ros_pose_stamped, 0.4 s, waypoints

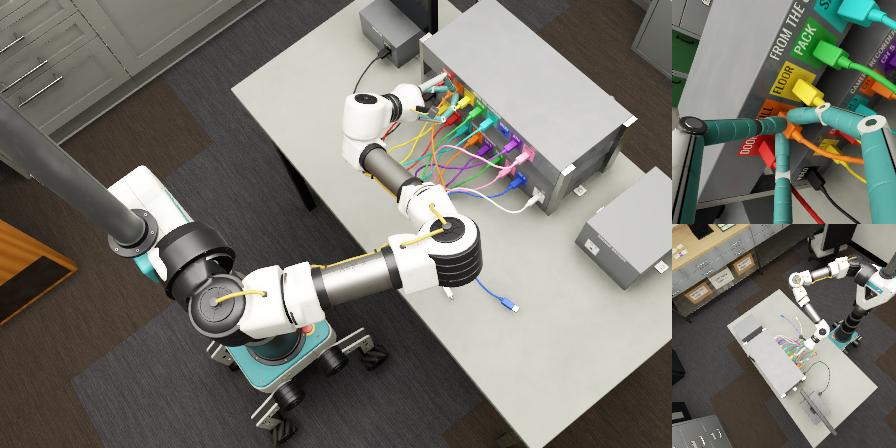R 694 -11 180, 82 1 -57, -57 4 -82, 5, tips 0 -3 194, 11 3 198, -11 5 198. Base. Camera 144 -611 1428, 11 38 -92, 79 -60 -15
pose: {position: {x: 0.6941, y: -0.0107, z: 0.1798}, orientation: {x: -0.616, y: 0.637, z: -0.318, w: 0.338}}
gripper: {position: 0.0047}
thumb: {thumb_x: 0.0000, thumb_y: -0.0030, thumb_z: 0.1943}
index: {index_x: 0.0111, index_y: 0.0034, index_z: 0.1979}
middle: {middle_x: -0.0106, middle_y: 0.0049, middle_z: 0.1980}
base: {forward: 0.0000, left: 0.0000, turn_left: 0.000}

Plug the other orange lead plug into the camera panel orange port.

pose: {position: {x: 0.6915, y: -0.0112, z: 0.1796}, orientation: {x: -0.614, y: 0.636, z: -0.320, w: 0.340}}
gripper: {position: 0.0054}
thumb: {thumb_x: 0.0000, thumb_y: -0.0160, thumb_z: 0.1984}
index: {index_x: 0.0122, index_y: 0.0064, index_z: 0.1980}
middle: {middle_x: -0.0116, middle_y: 0.0070, middle_z: 0.1981}
base: {forward: 0.0001, left: 0.0000, turn_left: 0.000}
